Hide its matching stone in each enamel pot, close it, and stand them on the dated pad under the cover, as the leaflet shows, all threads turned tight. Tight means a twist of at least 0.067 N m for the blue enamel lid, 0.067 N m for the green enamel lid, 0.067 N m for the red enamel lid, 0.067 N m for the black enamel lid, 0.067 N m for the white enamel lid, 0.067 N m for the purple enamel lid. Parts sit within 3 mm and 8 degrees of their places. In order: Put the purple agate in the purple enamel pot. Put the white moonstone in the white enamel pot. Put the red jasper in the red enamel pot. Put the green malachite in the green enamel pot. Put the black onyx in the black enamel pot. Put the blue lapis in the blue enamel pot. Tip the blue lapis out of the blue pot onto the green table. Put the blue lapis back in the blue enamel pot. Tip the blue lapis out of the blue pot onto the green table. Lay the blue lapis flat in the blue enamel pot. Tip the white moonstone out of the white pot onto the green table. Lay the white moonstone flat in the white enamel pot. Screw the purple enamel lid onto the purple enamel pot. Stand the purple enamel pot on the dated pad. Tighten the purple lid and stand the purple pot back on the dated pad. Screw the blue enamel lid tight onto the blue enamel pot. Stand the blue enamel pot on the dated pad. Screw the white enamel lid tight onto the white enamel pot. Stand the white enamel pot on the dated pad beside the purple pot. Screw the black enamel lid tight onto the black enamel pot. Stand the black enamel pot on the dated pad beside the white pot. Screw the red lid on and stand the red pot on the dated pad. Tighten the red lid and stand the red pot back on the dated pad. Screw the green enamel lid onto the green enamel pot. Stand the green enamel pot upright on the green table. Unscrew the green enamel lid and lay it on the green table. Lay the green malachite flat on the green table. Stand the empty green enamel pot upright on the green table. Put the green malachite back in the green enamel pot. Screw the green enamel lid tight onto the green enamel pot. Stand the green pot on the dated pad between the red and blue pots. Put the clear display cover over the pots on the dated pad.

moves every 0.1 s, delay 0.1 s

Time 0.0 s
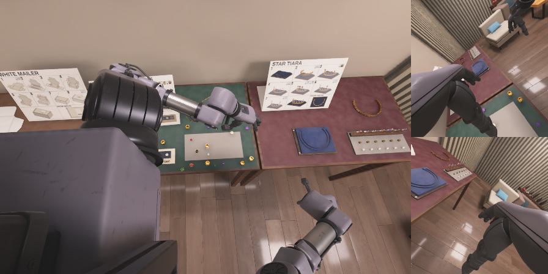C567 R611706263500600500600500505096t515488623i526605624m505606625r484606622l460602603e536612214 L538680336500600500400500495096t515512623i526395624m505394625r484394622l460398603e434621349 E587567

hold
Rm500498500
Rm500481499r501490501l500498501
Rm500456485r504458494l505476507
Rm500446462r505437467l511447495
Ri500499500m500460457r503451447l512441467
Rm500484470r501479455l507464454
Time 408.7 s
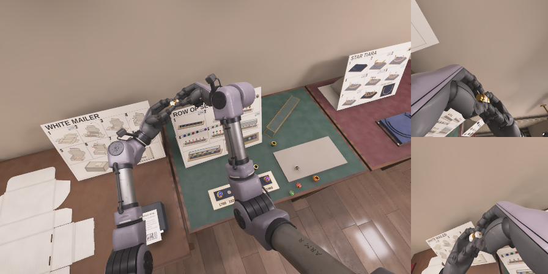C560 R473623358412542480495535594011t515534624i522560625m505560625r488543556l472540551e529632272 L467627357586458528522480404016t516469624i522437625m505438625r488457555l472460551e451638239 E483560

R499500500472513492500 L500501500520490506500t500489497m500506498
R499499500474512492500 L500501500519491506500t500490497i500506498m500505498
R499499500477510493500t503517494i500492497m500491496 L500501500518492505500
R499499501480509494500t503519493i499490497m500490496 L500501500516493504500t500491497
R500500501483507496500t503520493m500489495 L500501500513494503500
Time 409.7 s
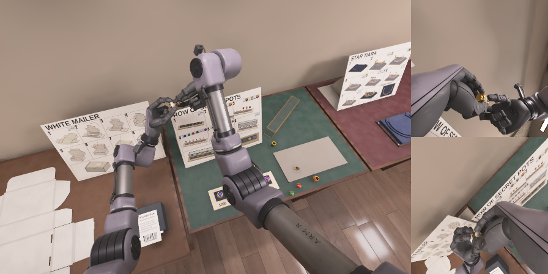C560 R473623359413545479531582548011t515535624i522561625m505561625r488543556l472540551e522617283 L467627357585456528544531416016t515469624i522438625m505438625r488457555l472460551e444631247 E483560

Ri499490497 Lt500491498i500505499m500505498
Rt502515495m500490496 Lt500497499i500502499m500502499
R500500500501499500500 L500501499499501499500t500501500i500500499m500499500
Li500499500
R500500500502499501500i500491497m500491496 L501500500498501499500m500499500
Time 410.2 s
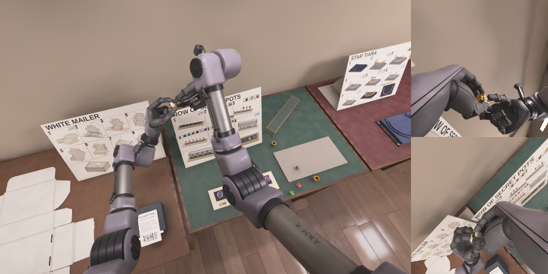C560 R473623359413545478531582548011t515534624i522561625m505560625r488543556l472540551e522617283 L467627356585456528543530415018t516470624i522437624m505437625r488457555l472460551e444631247 E483560

R500500500507497503500t502515495 L501500500494503499500t500501500i500499500m500499500
R500500500513494504500t502514495i500492497m500492496 L501500500490505498500t500503500i500498500m500497500
R500500499519491505500 L500500499486507496500t500504500i500496500m500496500
R500500499524489506500 L499499500482508495500
R501500499528487508500 L499499500479510494500t500502500m500498500r500500501l500500501
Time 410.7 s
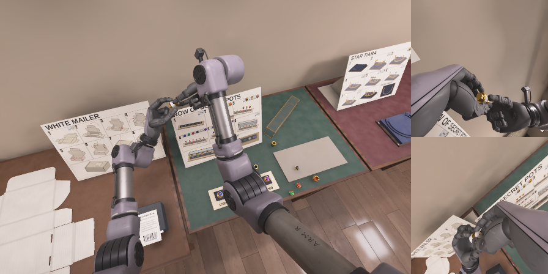C560 R473623359413545479520571567011t515534624i522560625m505560625r488543556l472540551e523623278 L467627356586457528537514408026t516474624i522432625m505433625r488457555l472460551e447636242 E483560

R501501499532484509500t502518494i499491497m500491496 L499499500476511493500m500498500r500501505l500501504
R501501500535483510500 L500499501473512493500t500501500l501502505
R501500500537482511500 L500498501471513492500r500501505l501502506
R501500499540481512500 L499499501469514492500t500501500r500501505
R501501499540481512500 L499500501469515492500r500501505l500500503
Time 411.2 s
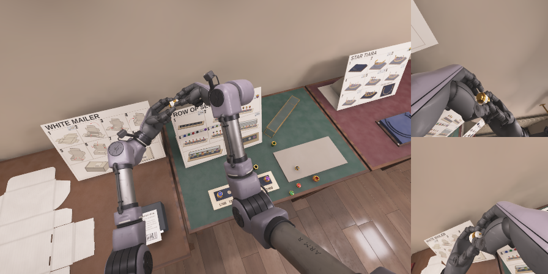C560 R473623358412543479490527596011t515534624i522560625m505560625r488543556l472540551e530633272 L467627356587459528518472406029t515475624i522431625m505431625r488458561l473462556e451638239 E483560

R501501500541480512500 L499499501469515491500
R501501501541480512500 L500499501469515491500r500501502
R501501501540481512500 L500499501469515492500
R501501501538482512500 L499499501471514493500
R501500501536482511500 L499499501473513493500
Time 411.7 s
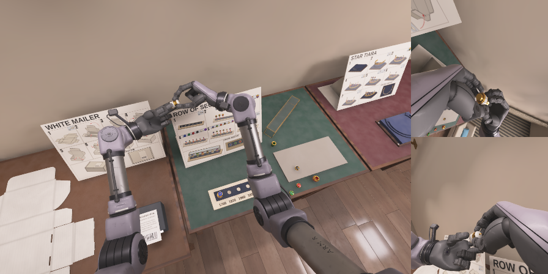C560 R473624358411541478459455579011t516534624i522560625m505560625r488543556l472540551e546637274 L467627357588460527488426433030t515475624i522431625m505431625r489460566l473462559e447633247 E483560

R501500501534483510500 L500500501474513493500
R501500501531485509500 L500500501477512494500
R501499501527486508500 L499499501480510495500
R501499501521489506500 L499500500484508496500
R501499500516491505500 L500499500488506497500
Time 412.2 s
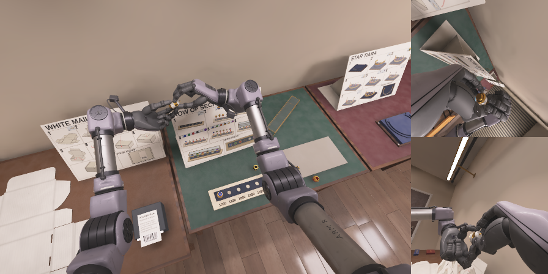C560 R473624358411539476455415528011t516534624i522560625m505560625r488543556l472540551e549624288 L467627357589462526468409475030t515475624i522431625m505431625r489460566l473462559e441620257 E483560

R500499499509495503500 L500500500493504498500
hold
R500500500
R500501500500499499500
hold
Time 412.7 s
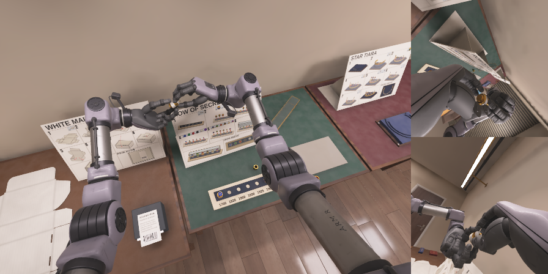C560 R474624358411538476458410511011t516534624i522560625m505560625r488543556l472540551e548616294 L467627357589461525463408488030t515475624i522431625m505431625r489460566l473462559e438614261 E483560

hold
hold
R500499500499499499500 Lt500499500m500501500
R499499501499498498500t501517494m500492497 L500500500501500500500t500496500i500504500m500504500
R499499501498499498500 L500500500502499500500
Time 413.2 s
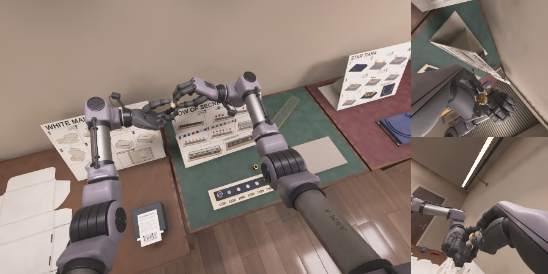C560 R474624358412539474457410511011t515534624i522560625m505560625r488543556l472540551e548615295 L467627357589462525463408488029t515475624i522431625m505431625r489460566l473462559e438614261 E483560

R499499501498500498500 L500500500502499501500t500496500i500504500m500504500
R500501500498500499500 L500501500502499501500t500499500i500501500m500501500
R500500500 Lt500493498i500503499m500503499r500500499
R500499500499501500500 L500500501501499500500t501483495i499508498m500508497r500500497l500500498
R500500500498501499500 L500500500502499500500t502474490i499512496m500512495
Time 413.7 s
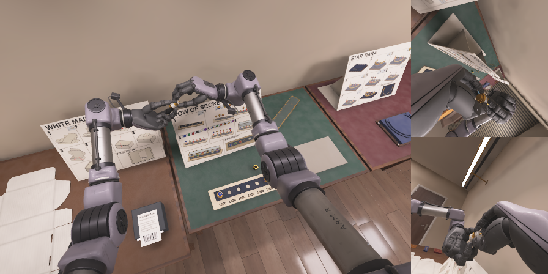C560 R473624358413540472455412513011t515534624i522560625m505560625r488543556l472540551e547614296 L467627357589462525464408485018t515470624i522436625m505437624r489460566l473462559e439616260 E483560

L500500499i499512496r500500497l500500497
R500499500498501500500t502516494i500492497 L499499500502499501500t503477491i499512496r500500497
R500498500495503499500 L499499500504498502500t502479493m500510496r500500497l500500498
R501500500490505498500t502516495 L500500499507497502500t502482494i499510497m500509497r500500497l500500498
R501500500486506497500 L500501499510495502500t502484494i499509497m500508497r500499497l500500498
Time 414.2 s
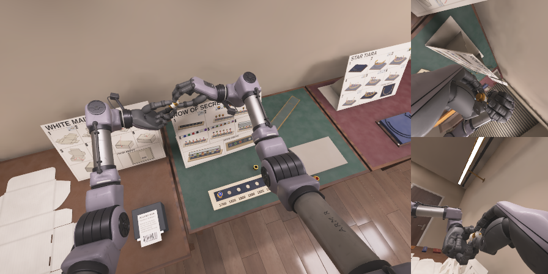C560 R473624358413541473454414520011t515534624i522560625m505560625r488543556l472540551e548617293 L467626357589462525467408479015t515468623i522437624m505438624r489460561l473462555e440618259 E483560

R501500500484508496500t503518494i500491497m500491496 L500500500512494503500t502486496i499507499m500506498r500499497l500499498
R500500500480510494500 L500500499515493504500t501489497i500506499l500499498
R500500499478511494500 L500500499517492504500t500490497m500505498r500499498l500499498
R500500499475512494500t502516494i500492497m500492496 L500500499519490505500t500496499i500503499m500502499l500499498
R500500500473513493500 L499500500520490505500r500499499
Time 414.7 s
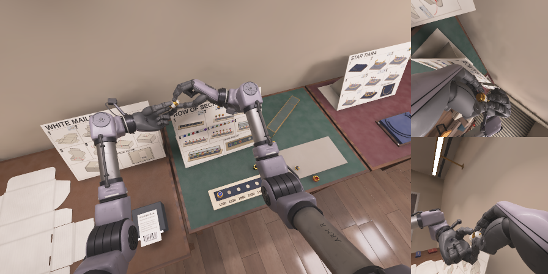C560 R473624358412540473452431554011t515534624i522560625m505560625r488543556l472540551e549629284 L467626357588461526477415453016t516468624i522436625m505437625r488459557l473461552e443626253 E483560

R500500500472514492500 L500500499521490505500t500497499r500499500
R499499500471515492500 L500500500522489506500t500495499
R500499500469515492500t503518494i499490497m500490496 L500500500523488506500t500493498i500504499m500503499
R500500500468515492500t503520493 L500501499524488506500t500490497i500505498m500504498l500499500
R499500500469515491500m500489495 L500501499524489506500
